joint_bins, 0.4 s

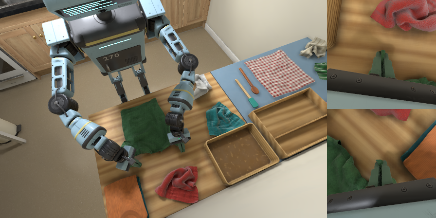R joints 99 19 -87 52 87 -52 -23, 707 -113 851, 34 35 -87, 79 -61 6, 4. L joints 96 17 -86 59 50 -58 45, 721 139 837, 55 1 -84, -11 -99 -8, 4. Torso joints 435. Base. Camera 888 6 1704, -45 13 -88, 37 93 -5

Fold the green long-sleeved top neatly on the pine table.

147 140 112 159 115 112 149 14 141 142 127 149 148 109 88 2 129 128 128 128
